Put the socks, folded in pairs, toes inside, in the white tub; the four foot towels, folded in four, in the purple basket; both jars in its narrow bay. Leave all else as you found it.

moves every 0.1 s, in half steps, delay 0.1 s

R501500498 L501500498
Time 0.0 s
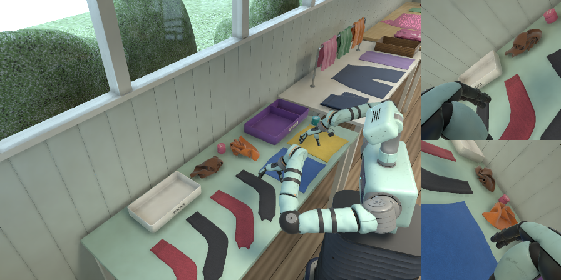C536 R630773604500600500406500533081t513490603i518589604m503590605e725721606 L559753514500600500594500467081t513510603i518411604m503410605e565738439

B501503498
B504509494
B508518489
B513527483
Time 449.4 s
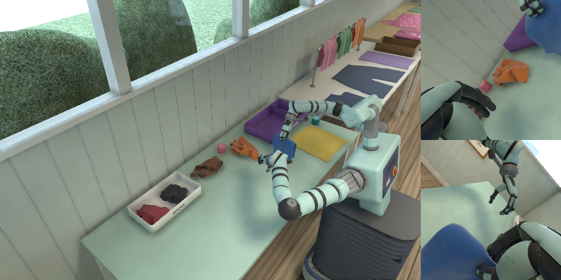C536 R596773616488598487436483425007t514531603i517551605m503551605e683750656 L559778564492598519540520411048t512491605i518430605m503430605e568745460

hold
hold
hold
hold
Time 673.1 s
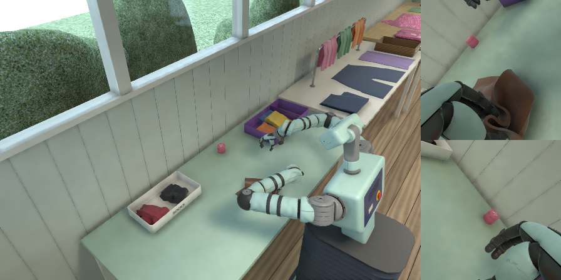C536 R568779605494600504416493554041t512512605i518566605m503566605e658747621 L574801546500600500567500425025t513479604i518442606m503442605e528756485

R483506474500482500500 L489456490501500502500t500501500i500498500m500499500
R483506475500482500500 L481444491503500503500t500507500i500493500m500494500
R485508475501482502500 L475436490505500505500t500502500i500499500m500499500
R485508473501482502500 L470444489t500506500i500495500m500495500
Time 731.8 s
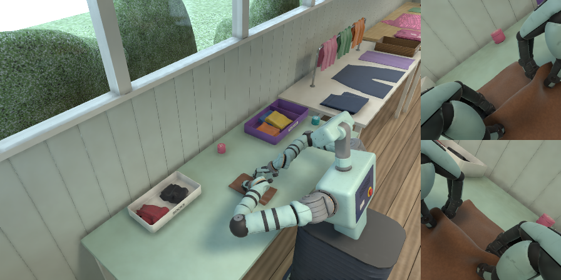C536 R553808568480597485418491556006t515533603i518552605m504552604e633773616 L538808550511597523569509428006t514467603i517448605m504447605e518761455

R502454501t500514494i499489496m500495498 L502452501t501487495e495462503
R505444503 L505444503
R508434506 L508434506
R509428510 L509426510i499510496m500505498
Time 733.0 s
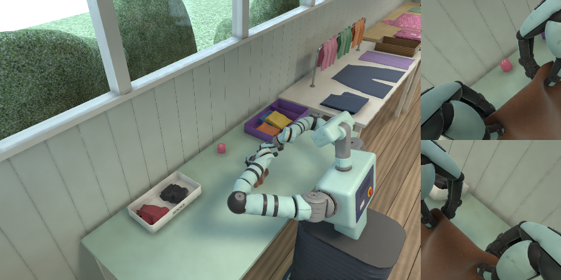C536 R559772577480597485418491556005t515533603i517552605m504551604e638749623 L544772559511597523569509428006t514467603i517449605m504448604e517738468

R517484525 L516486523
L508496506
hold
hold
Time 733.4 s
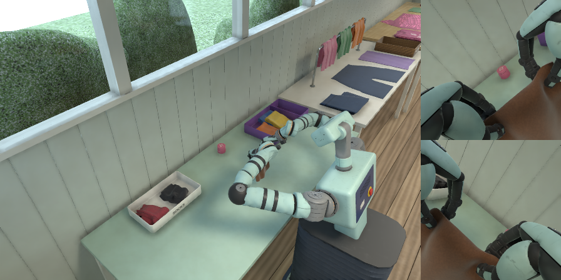C536 R563768583480597485418492556005t515533603i517552605m504551604e644747625 L548768565511597523569509428006t514467603i517449605m504448604e518736475

hold
hold
hold
hold
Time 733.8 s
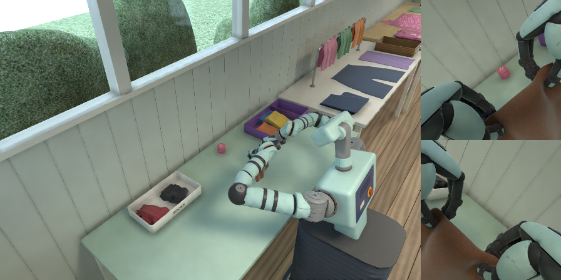C536 R562768583480597485418492556005t515533603i517552605m504551604e644747625 L547768565511597523569509428006t514467603i517449605m504448604e518736475

hold
hold
hold
hold
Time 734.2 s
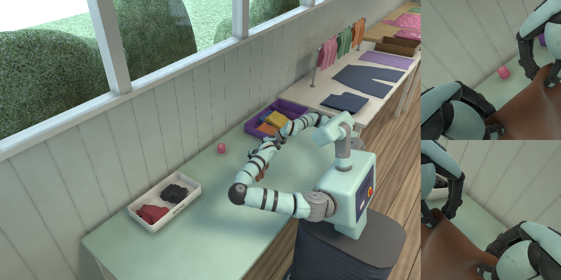C536 R562768583480597485418492556005t515533603i517552605m504551604e644747625 L547768565511597523569509428006t514467603i517449605m504448604e518736475

hold
hold
hold
hold
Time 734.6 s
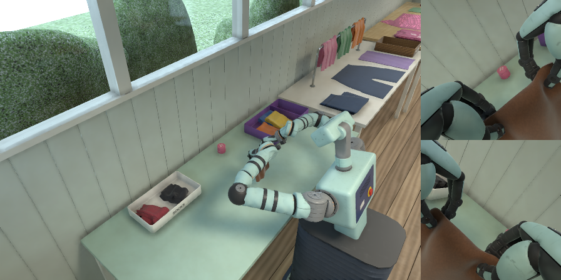C536 R562768583480597485418492556005t515533603i517552605m504551604e644747625 L547768565511597523569509428006t514467603i517449605m504448604e518736475

hold
hold
hold
B500496500
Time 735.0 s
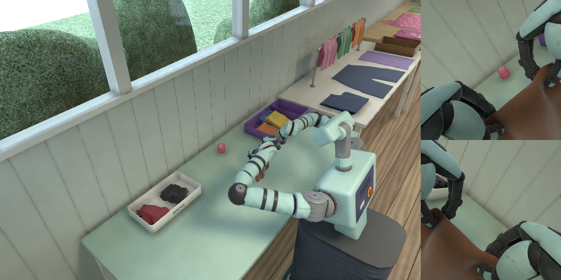C536 R562768583480597485418492556005t515533603i517552605m504551604e644747625 L547768565511597523569509428006t514467603i517449605m504448604e518736475

B500489500
B500480500
R505500505 B500471500
B500462500
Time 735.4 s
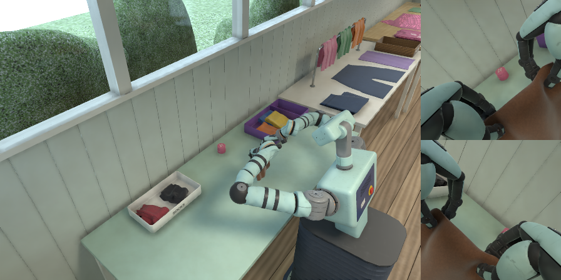C536 R565768586480597485418492556005t515533603i517552605m504551604e647747629 L550768568512597523569509428006t514467603i517449605m504448604e521736479

B500455500
B500449500
B500443500
B500439500
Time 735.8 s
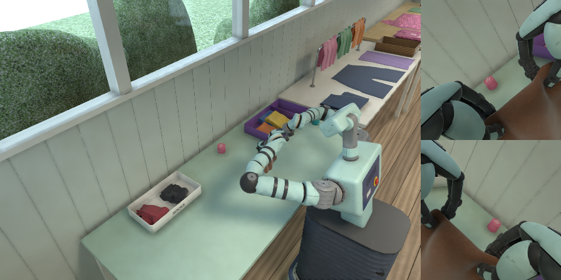C536 R578768601480597485418492556005t515533603i517552605m504551604e660747644 L563768583511597523569509428006t514467603i517449605m504448604e534736494

B500435500
L502500499 B500433500
B500433500
B500433500
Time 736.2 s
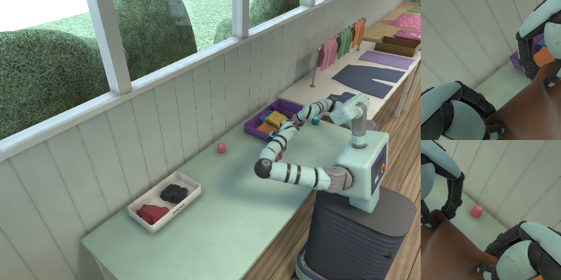C536 R594768621480597485418492556005t515533603i517552605m504551604e678747666 L579768603511597523569509428006t514467603i517449605m504448604e552736516

B500435500
B500438500
B501443500
B501448500
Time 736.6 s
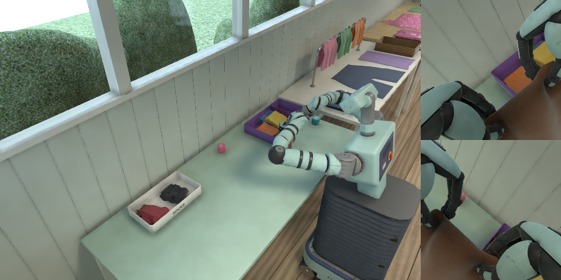C536 R615768646480597485418492556005t515533603i517552605m504551604e697747688 L600768628511597523569509428006t514467603i517449605m504448604e571736538

B500455500
B500462500
B500470500
B500479500
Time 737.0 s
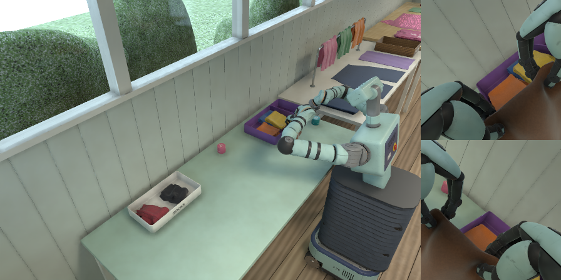C536 R628768662480597485418492556005t515533603i517552605m504551604e710747704 L614768644511597523569509428006t514467603i517449605m504448604e584736554

B500488500
hold
hold
hold
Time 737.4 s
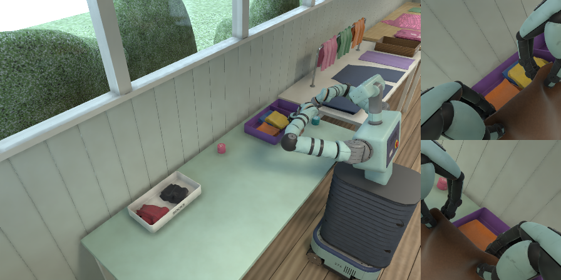C536 R632768667480597485418492556005t515533603i517552605m504551604e714747709 L617768649511597523569509428006t514467603i517449605m504448604e588736559

hold
hold
hold
hold
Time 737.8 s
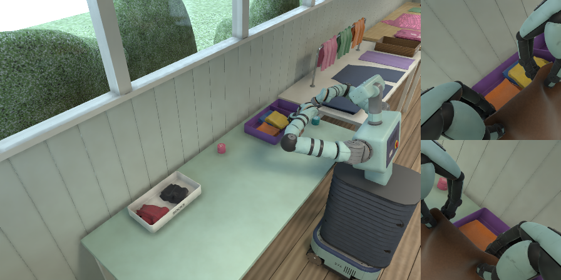C536 R632768667480597485418492556005t515533603i517552605m504551604e714747709 L617768648511597523569509428006t514467603i517449605m504448604e588736559

hold
hold
hold
hold
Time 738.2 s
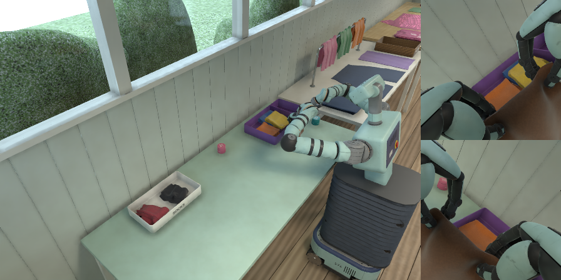C536 R632768666480597485418492556005t515533603i517552605m504551604e714747709 L617768648511597523569509428006t514467603i517449605m504448604e588736558

hold
hold
hold
hold
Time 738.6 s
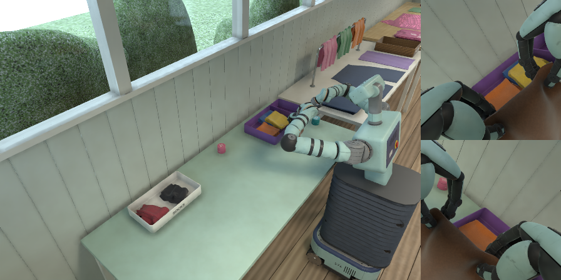C536 R632768666480597485418492556005t515533603i517552605m504551604e714747709 L617768648511597523569509428006t514467603i517449605m504448604e588736558

hold
hold
hold
R500510500 L500510500
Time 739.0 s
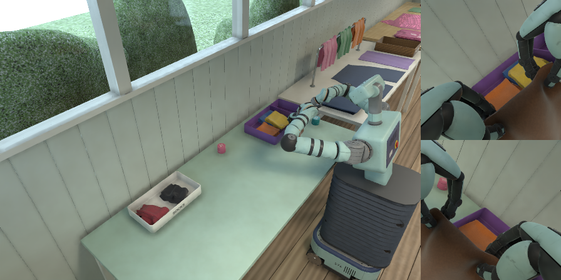C536 R632768666480597485418492556005t515533603i517552605m504551604e714747709 L617768648511597523569509428006t514467603i517449605m504448604e588736558

R497518503 L497518503498500499500
R493520506499500498500 L491520506
R490518509 L488518509
R488516509 L487516512
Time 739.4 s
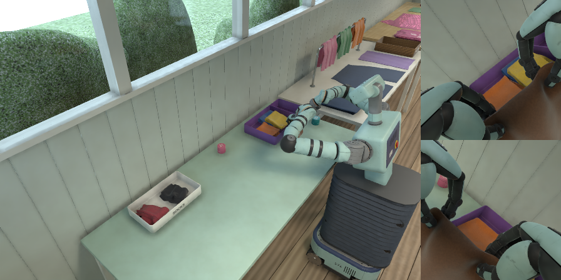C536 R631772668481597485418492556005t515533603i517552605m504551604e713749709 L615772650512597522569507428006t514467603i517449605m504448604e588738559

R485514512 L483514513500500500500
R478512518 L478512518
R471508524 L471508524
R464506530500500500500 L464506530
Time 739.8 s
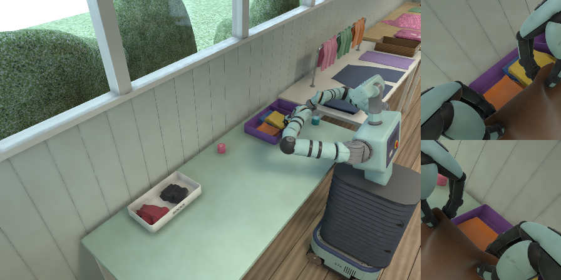C536 R626775671481597484418493556005t515533603i517552605m504551604e712752708 L611775653512597521569507428006t514467603i517449605m504448604e588741560

R460506535 L459506533
R458506536 L457506534
R459508533 L459508533
R464510530 L462510530
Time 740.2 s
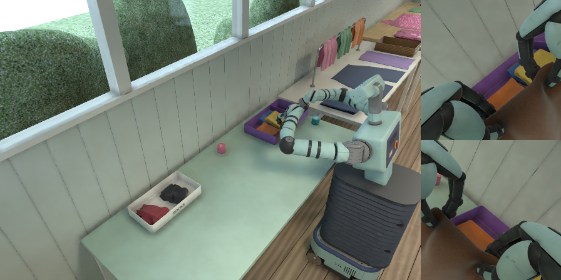C536 R616776679482597484417493556005t515533603i517552605m504551604e709754707 L601776661513597521569507428006t514467603i517449605m504448604e588744564

R468512529 L466512529
R470516527 L470514527
R469518525 L471518524
R471518524 L471520524
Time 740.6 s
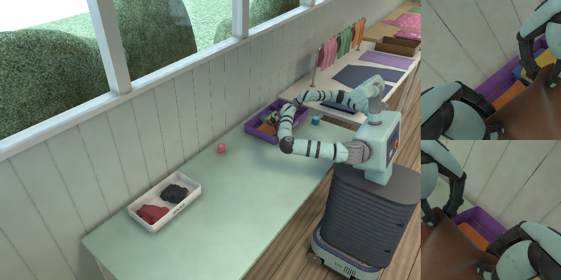C536 R609779686482597484417493556005t515533603i517552605m504551604e705757705 L594779668513597521569507428006t514467603i517449605m504448604e589747568

R473518522 L473520522
R475520521 L475520521
R476524521 L476522519
R478526518 L478524518
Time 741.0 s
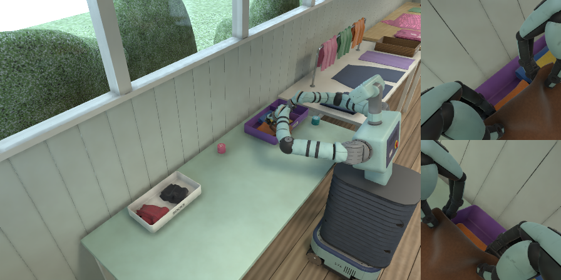C536 R602784691481597484417493556005t515533603i517552605m504551604e701759702 L587784673513597521569507428006t514466603i517449605m504448604e591750572

R479526516 L478526518
R482526517 L482528517
R481526515 L481526515
R483524515 L483524515
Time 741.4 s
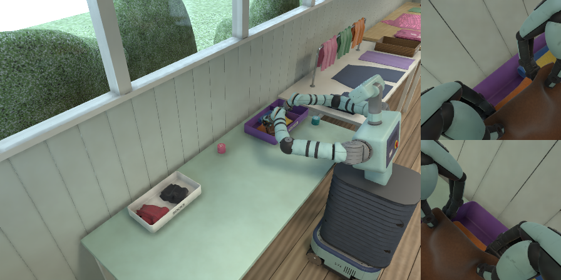C536 R597790695481597484417493556005t515533603i517552605m504551604e698762700 L582790678513597521569507428006t514467603i517449605m504448604e593754576

R483522515 L483522513
R485522514 L485522512
R487520512 L485520512
R487518512 L487520512
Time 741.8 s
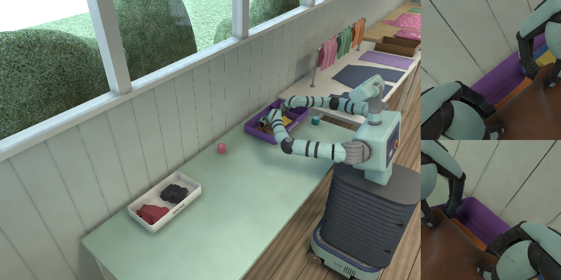C536 R593795699481597484417493556005t515533603i517552605m504551604e695764697 L578795681513597521569507428006t514467603i517449605m504448604e594757580

R485516512 L485518512
R483514513 L485514512
R483512515 L485512512
R485512512501500502500 L485510514
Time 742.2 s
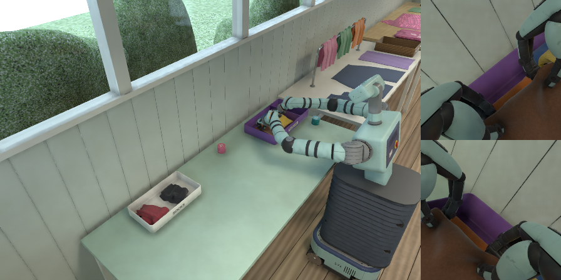C536 R589799702481597484417493556005t515533603i517552605m504551604e692765695 L574799684513597521569507428006t514466603i517449605m504448604e597759584

R485510512 L483510515502500501500
R483508515503500503500 L483508515t501487495
R485506514 L485506512
R491504506 L491504506
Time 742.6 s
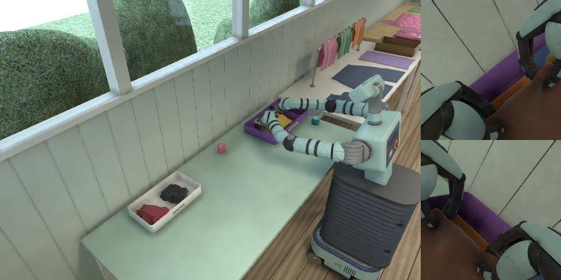C536 R585801705480597485417492556005t515533603i517552605m504551604e688765691 L570801688513597522569507428006t514466603i517448605m504448604e600760588

hold
L501498498501498504500i500511496m500505498
hold
hold
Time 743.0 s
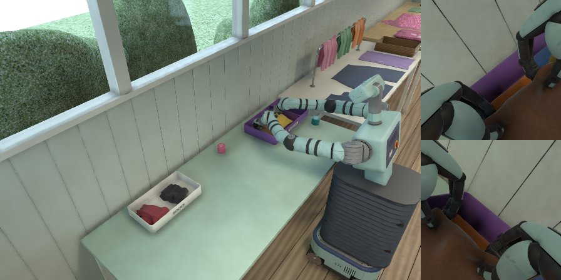C536 R584801706480597485418491556005t515534603i517552605m504551604e686765690 L569801688511597523569509428006t514466603i517448605m504448604e601760590

R499506502501500502500 L499506502502500499500
R495510505 L493510504
R493508506502500501500 L493510506502500501500
R493506506 L495506505
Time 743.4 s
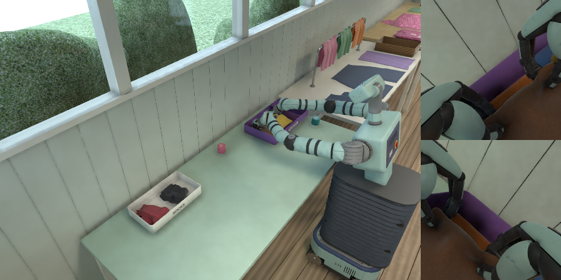C536 R583803707479597485418491556005t515534603i517552605m504551604e686765689 L568803689511597523569509429005t514466603i517448605m504448605e602760591

R495504503502502501500 L495502503501500504500
R497500503 L497500503
R497500503501500502500t499509497i500491497m500497499 L497502503t500492497i500508498m500504499
R497500503t499498500i500498499m499501500 L497502503502500499500t499502500i500502499m499500500
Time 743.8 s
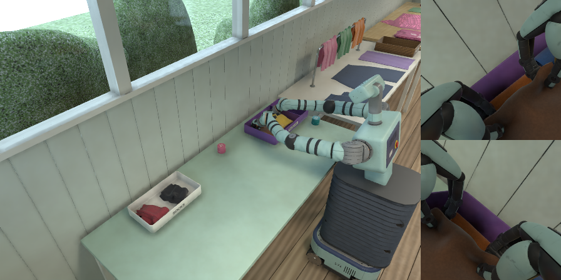C536 R582803708478597486418489556005t515534603i517552605m504551604e684764688 L567803690510597524569511429005t514466603i517448605m504448605e603760593

R497502503502500501500t498489501i500504500m499505500 L497500503502500501500t499511501i501496500m500496500
R497500503t498491501i500502500m499503500 L497500503t499509502i501498500m500498500
R497500503501500502500t498486501i500508500m500508500 L497500503t499515501i501492500m500493500
R497500503501500502500t498490501i500504500m500503500 L497498503502500501500t499511501i500496500m500497500
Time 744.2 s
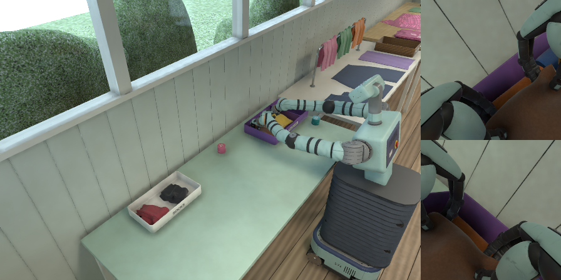C536 R581803709477596487418488556016t514526604i517555605m503555605e683764686 L566803691509596525569512429016t514474604i518445605m504445605e604760594

R497498503t498485500i500508500m500507500 L497496503t499515500i500492500m500493500
R497496503502500501500t498490500i500502500m500502500 L496496501t498509500i500498500m500498500
R499494502t499486500i500506501m500507501 L496496501501500502500t498513499i500494500m500494500
R500492500501500502500i500504500 L498494501
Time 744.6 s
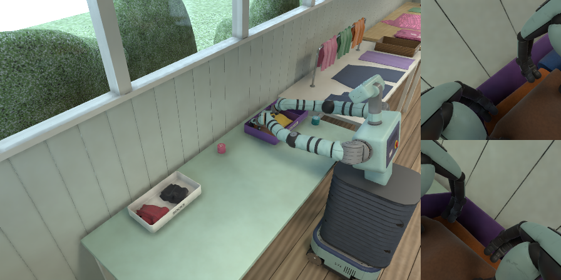C536 R579803710476596488418487556034t512514604i518561605m503561605e681763685 L564803692509596526569513429035t513486604i518439605m504439605e606760596

R500488500501500502500m500504500 L502488499502500501500t499508500m500496500
R502480499502500501500 L504480499502500501500
R503470497502500501500t500499500 L503470497t499501501
R503462497501500504500t500503500 L503462495501500502500t500496500
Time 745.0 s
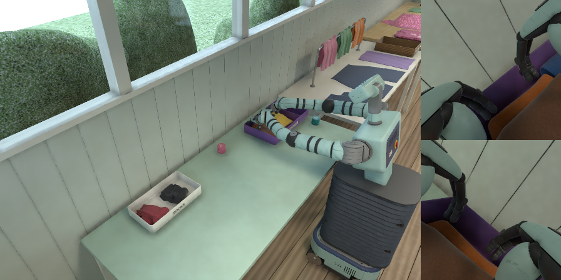C536 R579799710475596489418486556047t512506604i518565605m503565605e681762685 L564799693508596527569514429047t512495604i518435605m504435605e606759596

R503458497t500507500 L501458498t501493500
R503456497t501503500i500499500 L503456497502500501500t501497500i500501500m500501500
R508458498t501508500i500495500m500498500 L504458493t501492500i500505500m500502500
R514460496t500502500i500501500m500501500 L505460486500500500500t500498500i500499500m500499500
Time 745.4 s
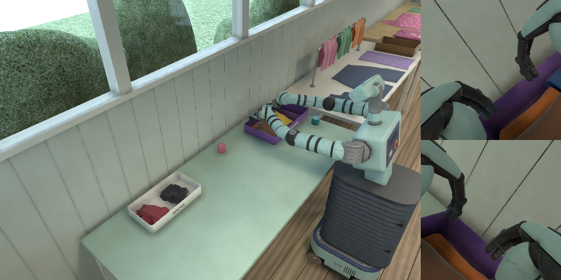C536 R579790710474596489418484556042t513510604i518565605m503565605e682759688 L564790692506596528569516429042t513490604i518435605m504435605e603755594

R524458496499500498500i500503500 L508458477498500499500m500498500e479476476
R533458493t500497500i500505500m500504500 L515458469t500503500i500495500m500496500
R543458491498500499500t500498500 L517456461497502497500
R549456491497500497500t500497500i500503500m500503500e540484535 L516454452i500497500m500498500
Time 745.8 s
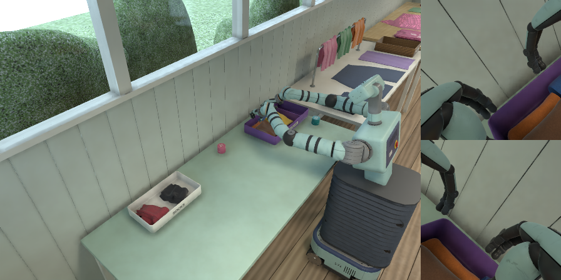C536 R585781709474596489418485556043t513512604i518567605m503567605e687757693 L566781687507596527569515429043t513488604i518433605m503433605e598751588

R558454491497500495500i500503500m500502500 L519454445497500497500t500503500i500497500m500498500
R563454488497498495500t500498500m500502500 L523454438497500495500m500498500
R569452488495498495500t500497500i500503500m500503500 L524452434495500495500t500504500i500497500m500496500
R567454489494500493500 L523454436495500495500m500497500
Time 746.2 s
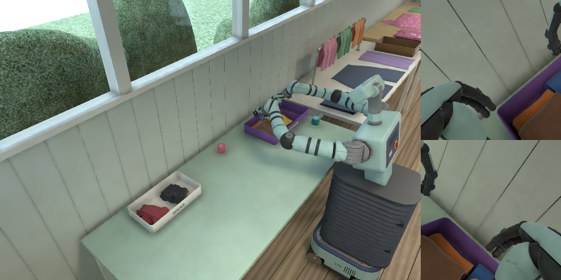C536 R598771707477596487418488556048t513509604i518570605m503570605e697753701 L570770675509596525569512429048t513491604i518430605m503430605e592746576

R542472493 L517472461
R514492496 L507492486
hold
hold
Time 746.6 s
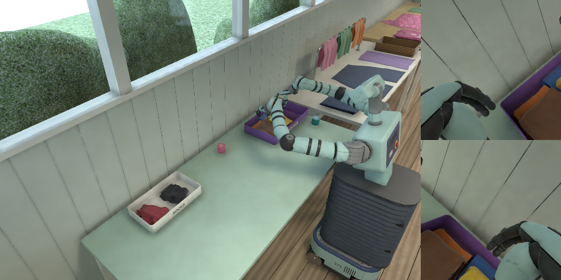C536 R605766706479597485418491556052t512507604i518572605m503572605e704751705 L573765668511597523569510429053t513493604i518429605m503428605e589743568

B500501499
R503498497 B498506491
B494517475
B491529459
